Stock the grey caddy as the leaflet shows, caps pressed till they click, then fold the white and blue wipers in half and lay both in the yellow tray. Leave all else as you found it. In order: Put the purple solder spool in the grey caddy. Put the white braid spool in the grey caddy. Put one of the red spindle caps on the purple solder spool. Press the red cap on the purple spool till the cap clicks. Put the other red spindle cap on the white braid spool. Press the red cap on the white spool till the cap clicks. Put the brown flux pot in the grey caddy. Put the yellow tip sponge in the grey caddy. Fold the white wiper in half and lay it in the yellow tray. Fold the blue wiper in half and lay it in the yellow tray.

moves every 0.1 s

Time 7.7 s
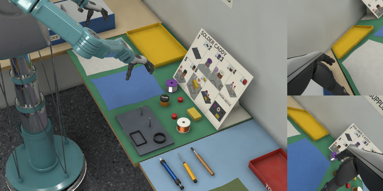C542 R492829654500600500588500547096t515488623i521606624m504606625e445738589 L433829766500600500412500453096t515512623i521394624m504394625e352741772

hold
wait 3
R500499500
Re501501498 Le499502502
L500499500
Re502504496 Le498504504
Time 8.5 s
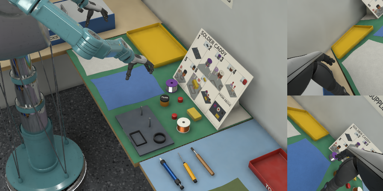C542 R492829654500600500588500547096t515488623i521606624m504606625e445739588 L433830766500600500412500453096t515512623i521394624m504394625e352742773

Re502504495 Le498505505
Re503505495 Le498506505
Re503504495 Le498505505
Re503505495 Le498506505
R500499500e503506494 Le498507506
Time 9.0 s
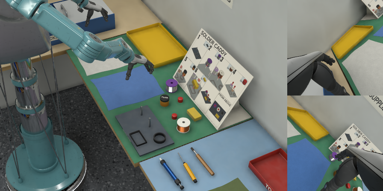C542 R492829654500600500588500547096t515488623i521606624m504606625e447741586 L433829766500600500412500453096t515512623i521394624m504394625e351745775

Re503507493 Le498507506
Re503508494 Le498508507
Re503508493 Le497509507
Re503509493 Le497510507
Re503509493 L501499500e498510507
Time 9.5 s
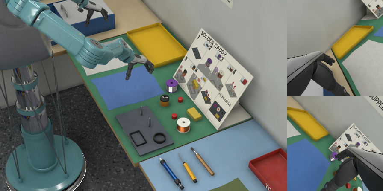C542 R492829654500600500588500547096t515488623i521606624m504606625e448745582 L433829766500600500412500453096t515512623i521394624m504394625e349749779

Re504509493 Le498510507
Re504510493 Le498511508
Re503511493 Le497511508
Re503511493 Le498511507
Re503511494 Le498511507
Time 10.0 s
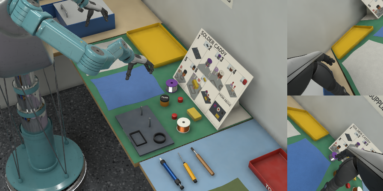C542 R492829654500600500588500547096t515488623i521606624m504606625e450751578 L433829766500600500412501453096t515512623i521394624m504394625e348755783

Re503511494 Le498512507
Re503511494 Le498512507
Re503512495 Le498512506
Re503512495 Le498512506
Re503512495 Le499512506
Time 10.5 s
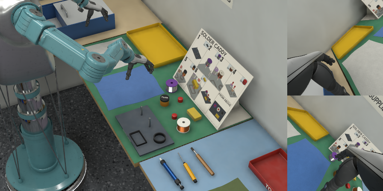C542 R492829654500600500588500547096t515488623i521606624m504606625e451757575 L433829766500600500412501453096t515512623i521394624m504394625e347762786

Re503512495 L500500500e499513506
Re503512496 Le499512506
Re503512496 Le500512506
Re503513496 Le500513506
Re503513496 Le500514506
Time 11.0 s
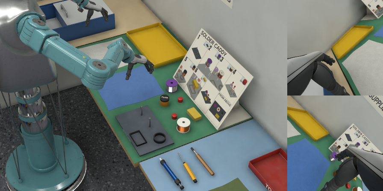C542 R492829654500600500588500547096t515488623i521606624m504606625e453764573 L433829766500600500412500453096t515512623i521394624m504394625e347769789

Re503514497 Le501513505
Re503513497 Le501512505
Re503512497 Le501513505
Re503513498 Le502513505
Re503514498 Le502513505
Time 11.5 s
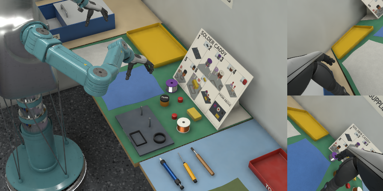C542 R492829654500600500588500547096t515488623i521606624m504606625e454771571 L433829766500600500412500453096t515512623i521394624m504394625e348776792

Re503514498 Le502513505
Re504513499 Le502513505
Re504513499 Le503513505
Re504514499 Le504513505
Re504515499 L500501500e504514505
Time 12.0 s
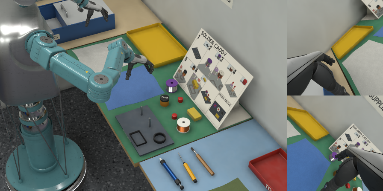C542 R492829654500600500588500547096t515488623i521606624m504606625e456778570 L433829766500600500412501453096t515512623i521394624m504394625e349783795

Re504514500 Le504514505
Re504512500 L500500500e504512504
Re503511500 Le504510503
R500501500e503510501 Le503508503
Re503509501 L500501500e503508502
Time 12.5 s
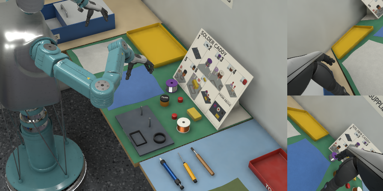C542 R492829654500600500588500547096t515488623i521606624m504606625e458784570 L433829766500600500412501453096t515512623i521394624m504394625e351789797

Re503507501 Le503508502
Re502506501 Le503506502
R500501500e502506501 Le502505502
Re502505501 L500501500
hold
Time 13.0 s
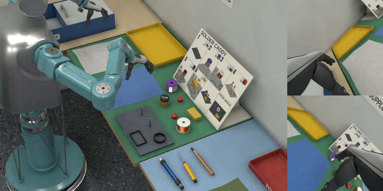C542 R492829654500600500588500547096t515488623i521606624m504606625e459788570 L433829766500600500412500453096t515512623i521394624m504394625e352792798

hold
Re501503501 Le501502501
hold
hold
hold
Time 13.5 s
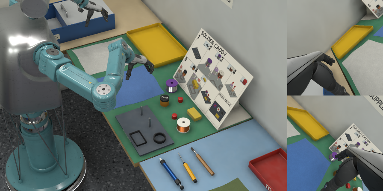C542 R492829654500600500588500547096t515488623i521606624m504606625e459789570 L433829766500600500412500453096t515512623i521394624m504394625e353793798

hold
hold
R506502503500496500500t500502501i500498501m500498500
R512503505500492500500t500507501i500493501m500492500
R519507507500489500500t500511501i500489501m500488500
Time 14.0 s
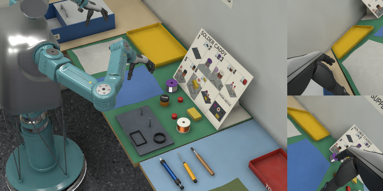C542 R494830655500600500586500552096t515491624i521602625m504603625e460789570 L433829766500600500412500453096t515512623i521394624m504394625e353793798

R524511509500486500500t500512500i500488500m500488500
R527514510500483500500t500505501i500498500m500499500
R528515511500482500500t500519501i500489501m500495500
R528514511500483500500t500502500i500499500m500499500
R528514511501483499500t501516499i500489500m500493500
